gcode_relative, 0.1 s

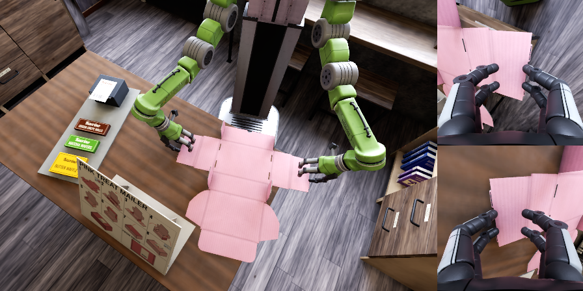R 546 -255 27, 0 45 -89, 1 89 45, 40, tips 19 -28 147, 18 28 147, -18 28 146, -18 -29 147. L 551 251 26, 0 -45 -89, 1 89 -45, 40, tips 18 28 147, 18 -27 147, -18 -27 147, -18 31 147. Base. Camera 944 -49 880, -45 -7 -89, -22 98 3

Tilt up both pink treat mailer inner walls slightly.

T1 G91 G1 X-0.1 Y2.0 Z0.6 A0.0 B0.0 C0.0 S40.5
T2 G91 G1 X-0.1 Y-2.4 Z1.2 A0.0 B0.0 C0.0 S40.1
